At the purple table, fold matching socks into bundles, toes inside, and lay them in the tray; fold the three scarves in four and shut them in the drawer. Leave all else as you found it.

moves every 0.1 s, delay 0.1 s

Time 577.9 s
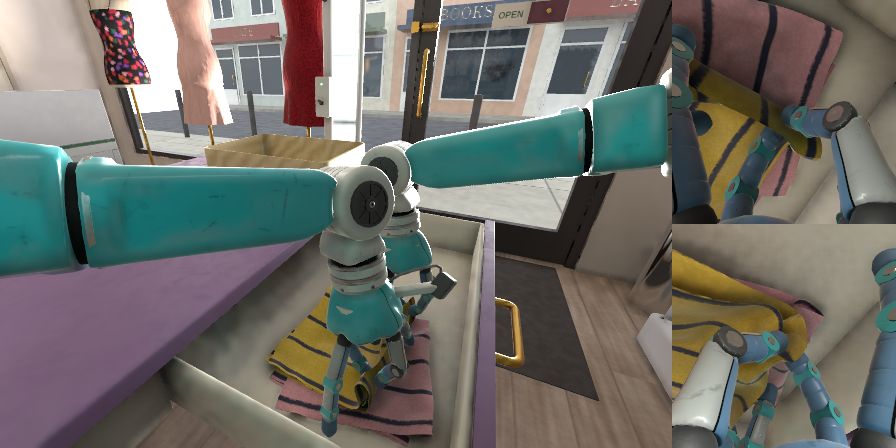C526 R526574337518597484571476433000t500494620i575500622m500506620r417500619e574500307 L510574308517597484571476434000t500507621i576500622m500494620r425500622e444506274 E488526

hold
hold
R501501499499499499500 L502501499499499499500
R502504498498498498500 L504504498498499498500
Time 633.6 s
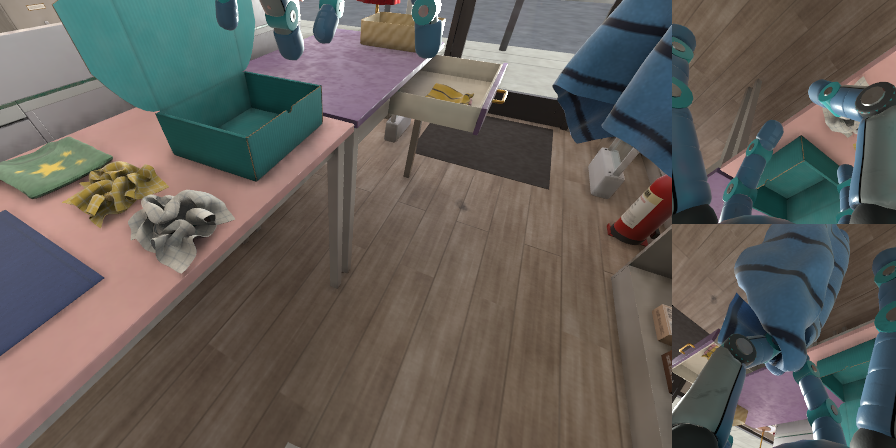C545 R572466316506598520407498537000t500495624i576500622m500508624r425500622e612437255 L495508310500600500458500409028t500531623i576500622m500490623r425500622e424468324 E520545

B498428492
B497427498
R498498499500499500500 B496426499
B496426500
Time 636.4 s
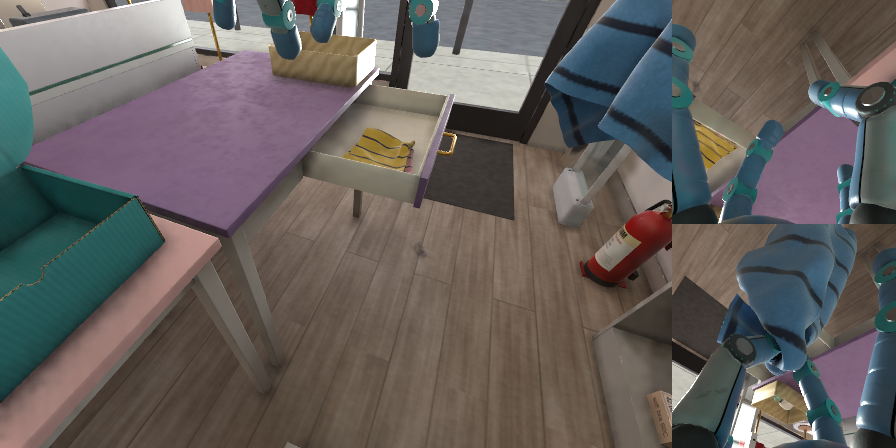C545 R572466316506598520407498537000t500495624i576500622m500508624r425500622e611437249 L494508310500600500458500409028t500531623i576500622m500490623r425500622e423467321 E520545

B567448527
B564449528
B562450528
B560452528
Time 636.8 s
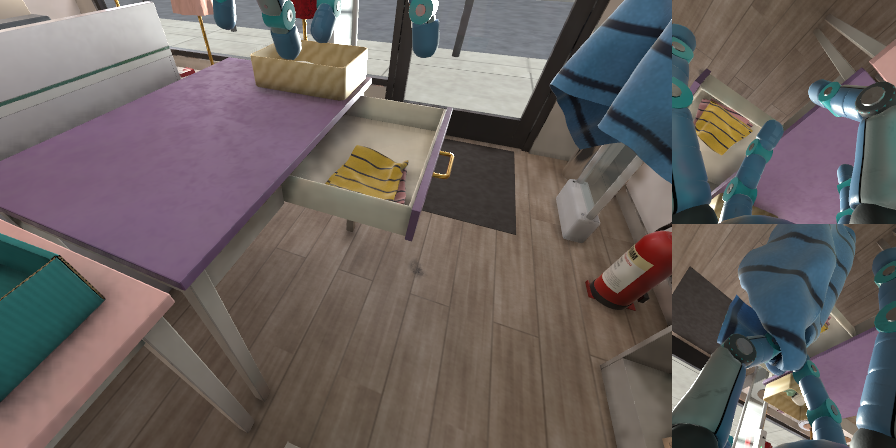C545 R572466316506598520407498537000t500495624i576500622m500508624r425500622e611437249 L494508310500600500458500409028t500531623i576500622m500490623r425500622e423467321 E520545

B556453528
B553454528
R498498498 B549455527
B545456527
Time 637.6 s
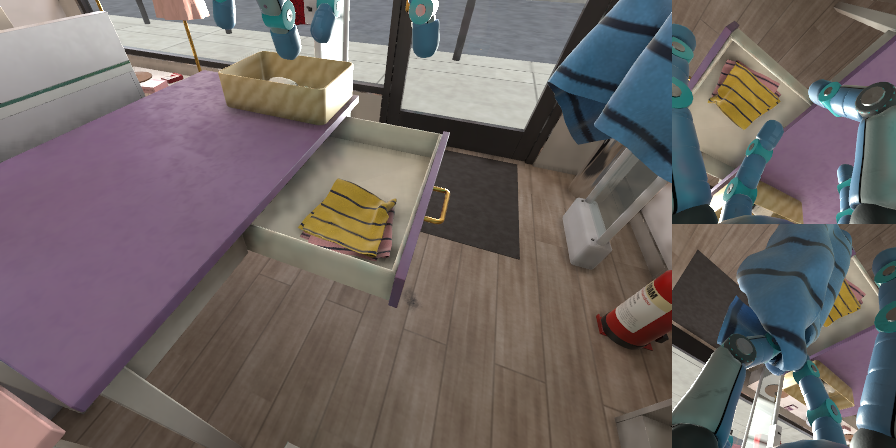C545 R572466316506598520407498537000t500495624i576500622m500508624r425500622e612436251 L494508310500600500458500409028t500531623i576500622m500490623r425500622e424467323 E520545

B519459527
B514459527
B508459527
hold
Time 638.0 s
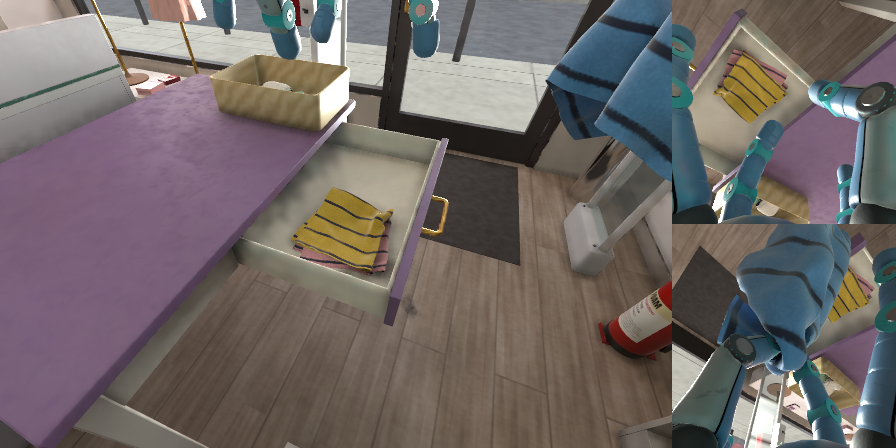C545 R572466316506598520407498537000t500495624i576500622m500508624r425500622e612436252 L494508310500600500458500409028t500531623i576500622m500490623r425500622e424467324 E520545

hold
R497498498
hold
hold
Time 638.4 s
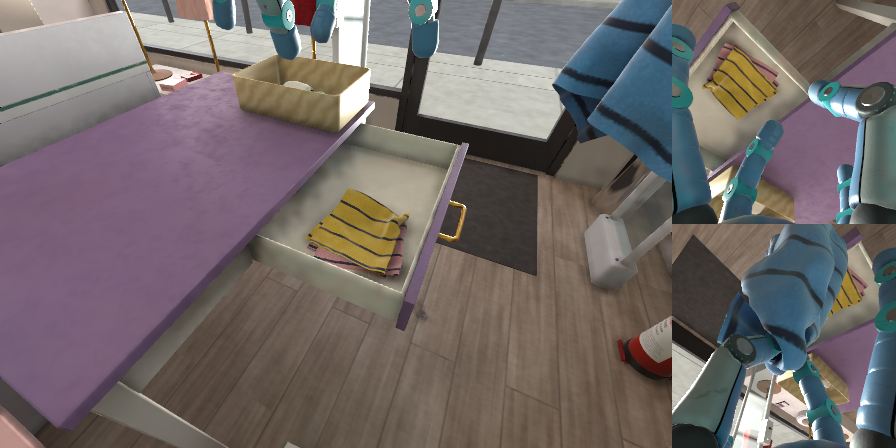C545 R572466316506598520407498537000t500495624i576500622m500508624r425500622e613437253 L494508310500600500458500409028t500531623i576500622m500490623r425500622e425467325 E520545

hold
hold
hold
hold
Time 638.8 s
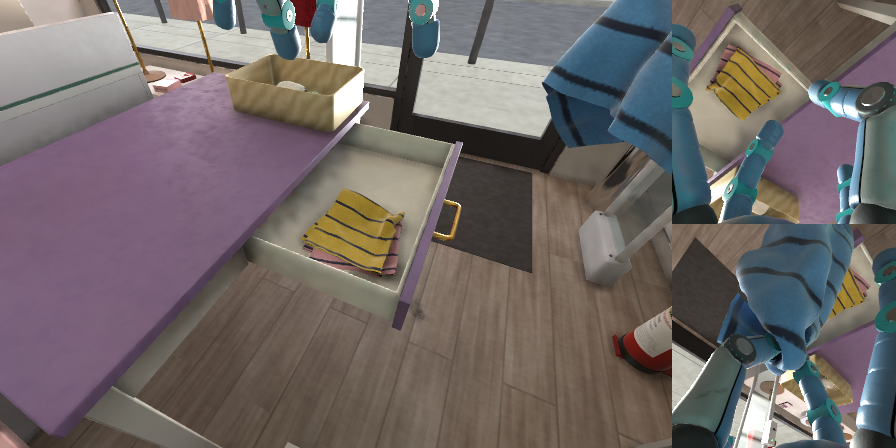C545 R572466316506598520407498537000t500495624i576500622m500508624r425500622e613437253 L494508310500600500458500409028t500531623i576500622m500490623r425500622e425467325 E520545

hold
B500500500
hold
R500499500
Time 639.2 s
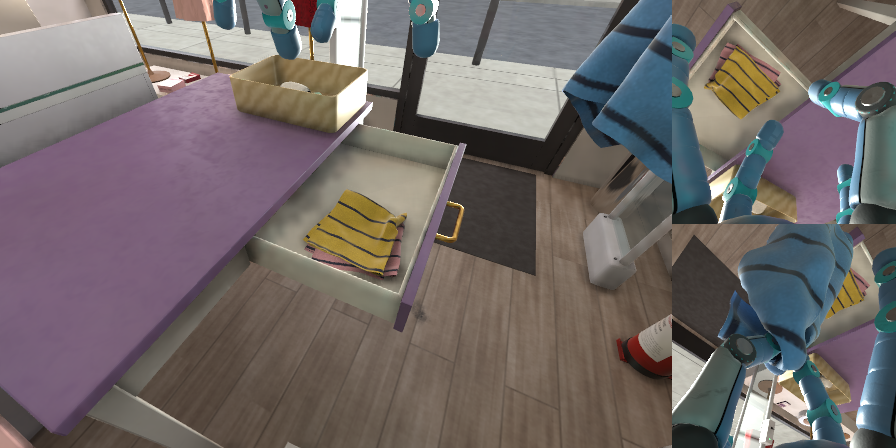C545 R571466316506598520407498537000t500495624i576500622m500508624r425500622e613437253 L494508310500600500458500409028t500531623i576500622m500490623r425500622e425468325 E520545

R502498496 L502498498
R501497494
hold
R498499501 L498499501
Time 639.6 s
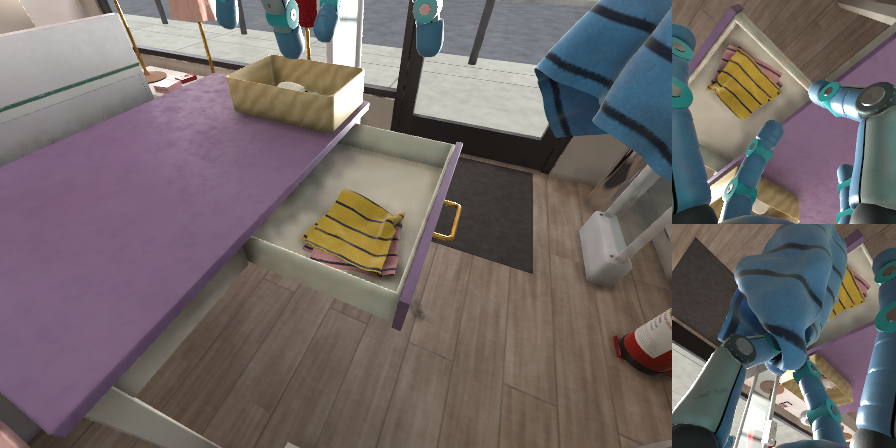C545 R572466315506598520407498537000t500495624i576500622m500508624r425500622e613437253 L495508310500600500458500409028t500531623i576500622m500490623r425500622e425467326 E520545

hold
L499499498
R498498499
hold
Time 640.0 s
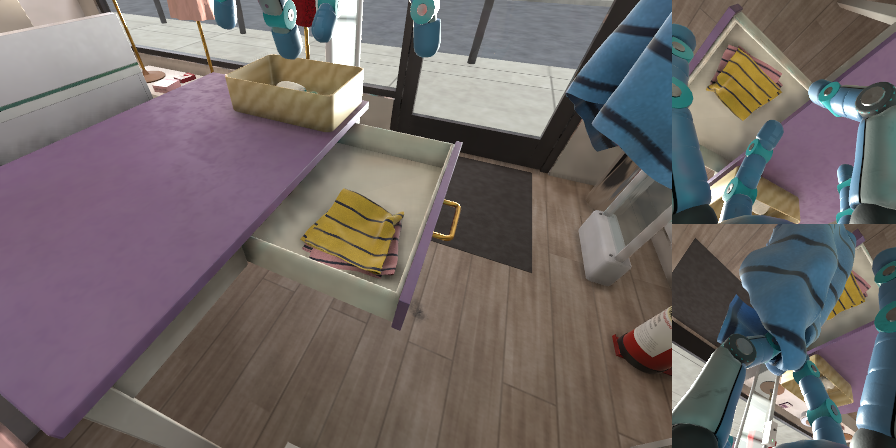C545 R572466316506598520407498537000t500495624i576500622m500508624r425500622e613437253 L495508310500600500458500409028t500531623i576500622m500490623r425500622e425467325 E520545

L499499500
hold
hold
hold
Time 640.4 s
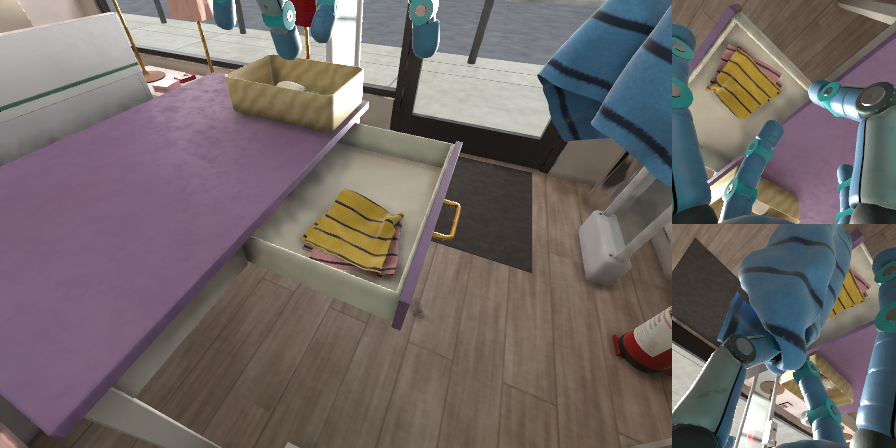C545 R572466316506598520407498537000t500495624i576500622m500508624r425500622e613437253 L494508310500600500458500409028t500531623i576500622m500490623r425500622e425467325 E520545

hold
hold
hold
hold
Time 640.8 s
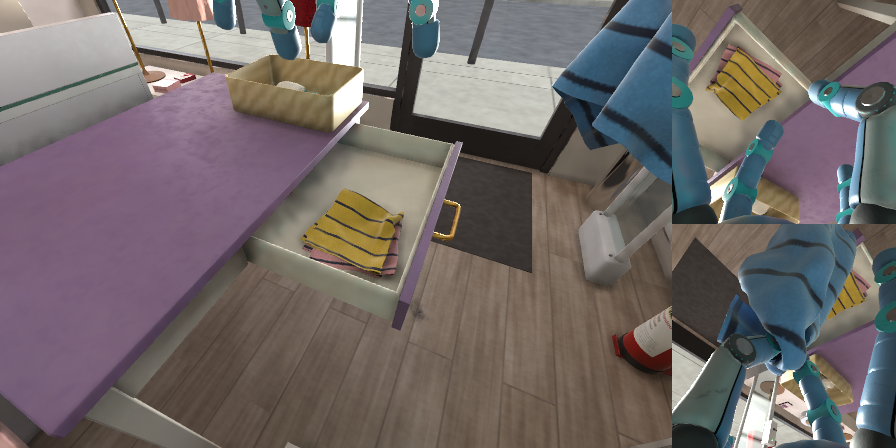C545 R572466316506598520407498537000t500495624i576500622m500508624r425500622e613437253 L494508310500600500458500409028t500531623i576500622m500490623r425500622e425467325 E520545

hold
hold
hold
hold
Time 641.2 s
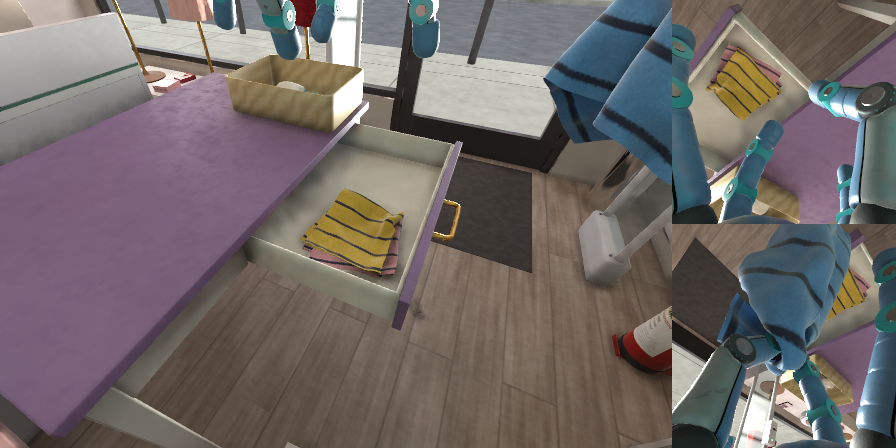C545 R572466316506598520407498537000t500495624i576500622m500508624r425500622e613437253 L494508310500600500458500409028t500531623i576500622m500490623r425500622e425467325 E520545

hold
hold
hold
hold
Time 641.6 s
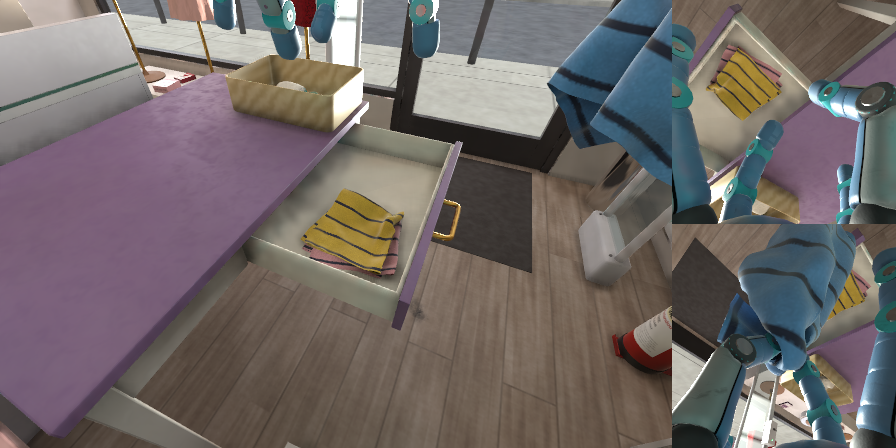C545 R572466316506598520407498537000t500495624i576500622m500508624r425500622e613437253 L494508310500600500458500409028t500531623i576500622m500490623r425500622e425467325 E520545

hold
hold
hold
hold
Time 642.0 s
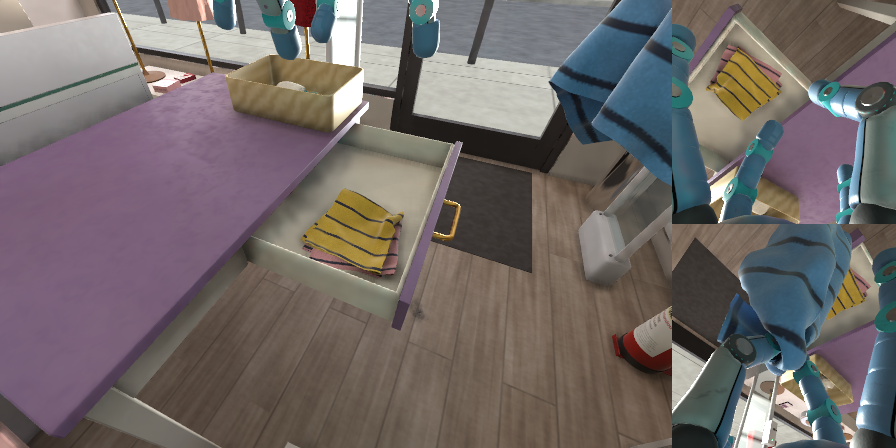C545 R572466316506598520407498537000t500495624i576500622m500508624r425500622e613437253 L494508310500600500458500409028t500531623i576500622m500490623r425500622e425467325 E520545

hold
hold
hold
hold
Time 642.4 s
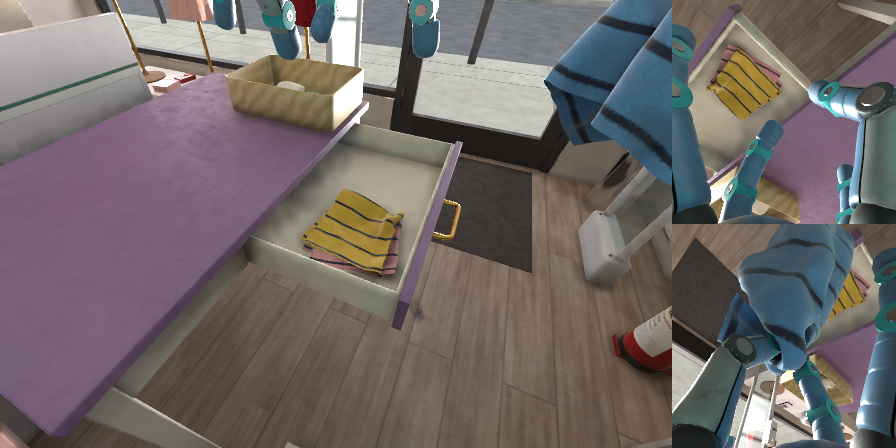C545 R572466316506598520407498537000t500495624i576500622m500508624r425500622e613437253 L494508310500600500458500409028t500531623i576500622m500490623r425500622e425467325 E520545

hold
R500498498
hold
hold
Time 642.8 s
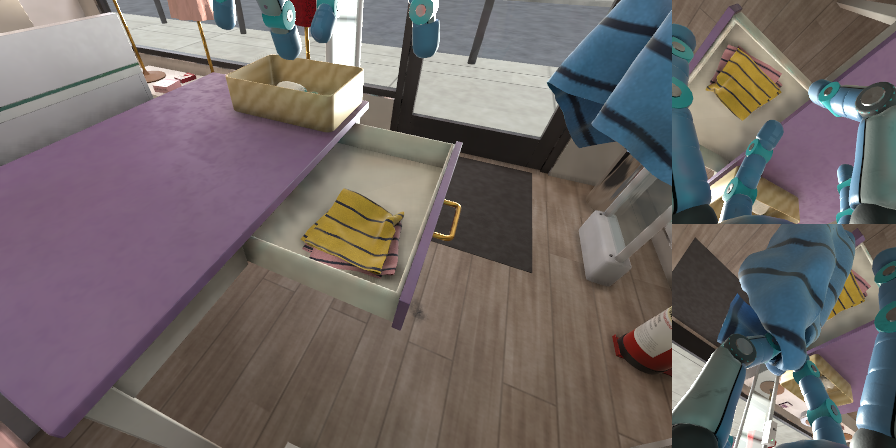C545 R572466316506598520407498537000t500495624i576500622m500508624r425500622e613437253 L494508310500600500458500409028t500531623i576500622m500490623r425500622e425467325 E520545

hold
hold
hold
hold
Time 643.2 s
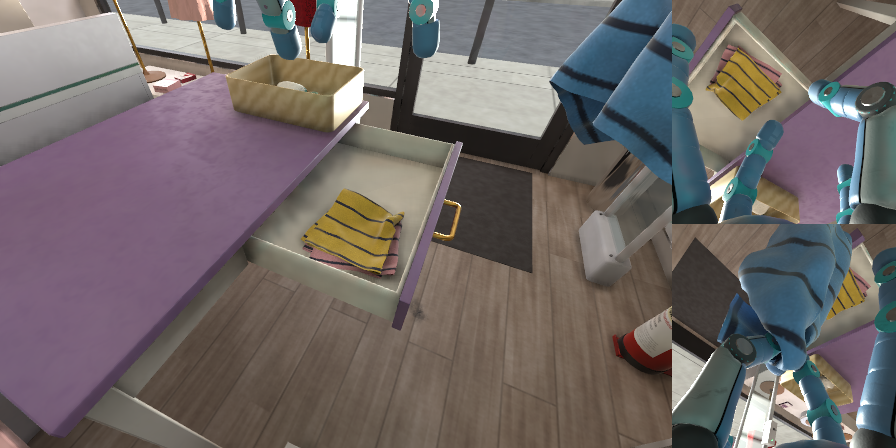C545 R572466316506598520407498537000t500495624i576500622m500508624r425500622e613437253 L494508310500600500458500409028t500531623i576500622m500490623r425500622e425467325 E520545

B505500500
B518500500
B530500500
B533500504
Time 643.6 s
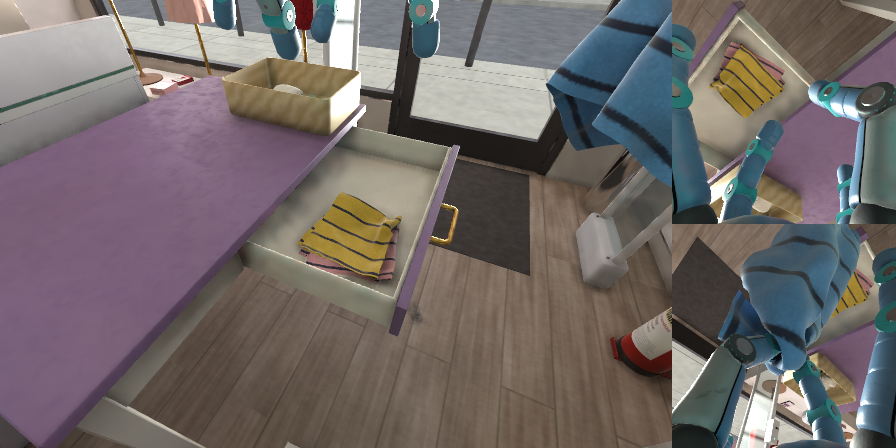C545 R572465316506598520407498537000t500495624i576500622m500508624r425500622e613437253 L494508310500600501458501409028t500531623i576500622m500490623r425500622e425468325 E520545

B526500505
B514500507
B505500514
B504501522
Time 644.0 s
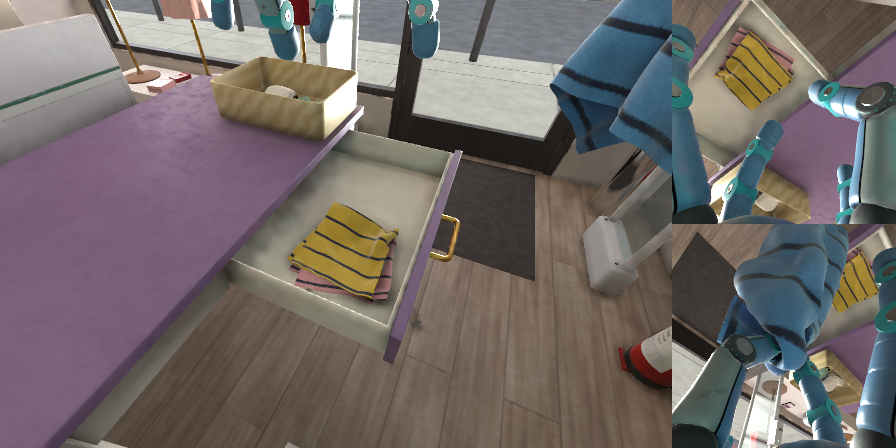C546 R571466315506598519407498537000t500495624i576500622m500508624r425500622e612436250 L494509309500600499458499409028t500531623i576500622m500490623r425500622e424467323 E520545

R498497498 B507502535
L501502508 B509503550
R500503509 B510501561
R499498498 B511502568
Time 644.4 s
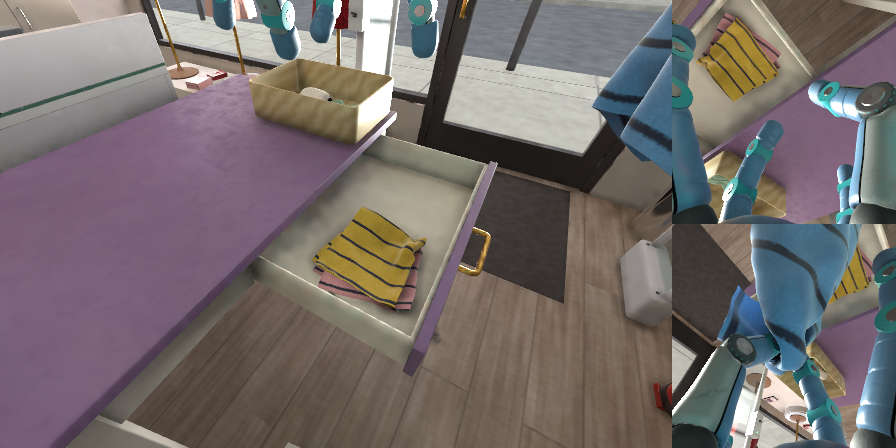C546 R571466316506598519407498537000t500495624i576500622m500508624r425500622e613436248 L494509310500600500458500409028t500531623i576500622m500490623r425500622e427467325 E520545

B511506563
B511509557
B511511553
B510512543
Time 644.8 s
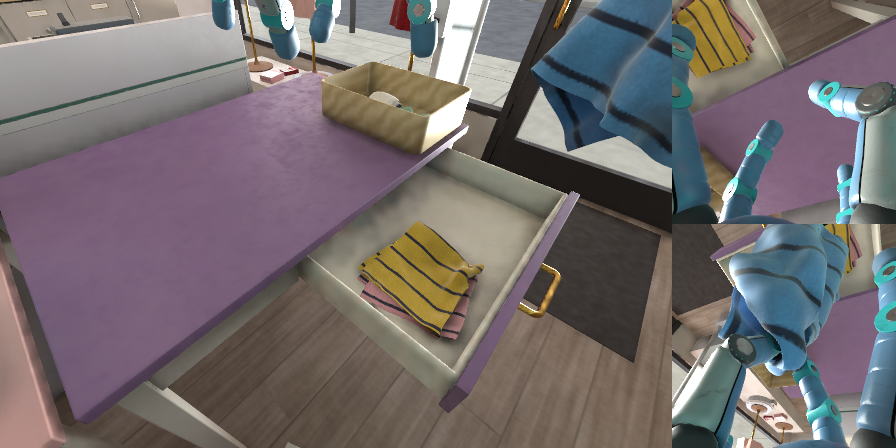C545 R571466316506598520407498537000t500495624i576500622m500508624r425500622e613437250 L494508310500600500458500409028t500531623i576500622m500490623r425500622e427468326 E520545

B507514523
R501497495 B504516510
R501497495 L501497496
B503516505
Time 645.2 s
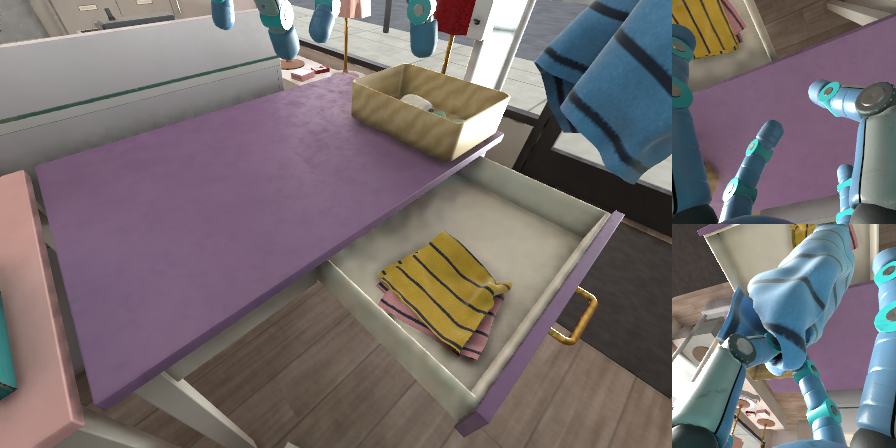C545 R572466316506598520407498537000t500495624i576500622m500508624r425500622e612437253 L494508310500600500458500409028t500531623i576500622m500490623r425500622e424467325 E520545

B503516506
B503517507
B503517509
R498498497 L498498497 B504517508
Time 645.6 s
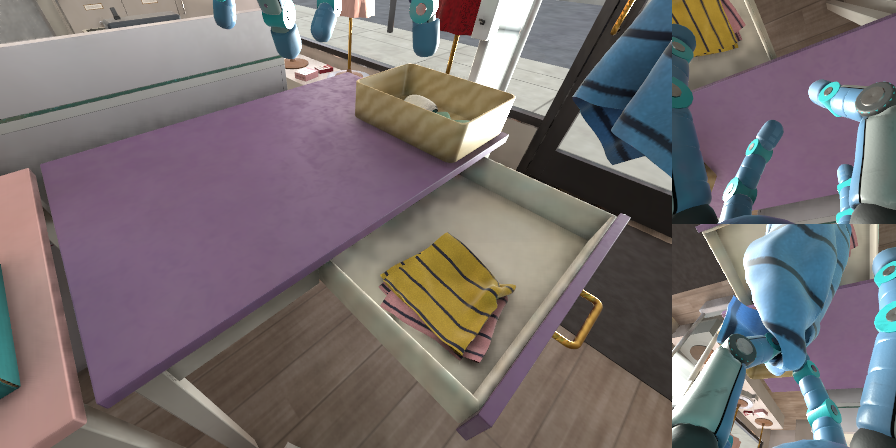C545 R572466316506598520407498537000t500495624i576500622m500508624r425500622e613437252 L494508310500600500458500409028t500531623i576500622m500490623r425500622e425467325 E520545

B504517509
B504518508
B504518511
B504519510
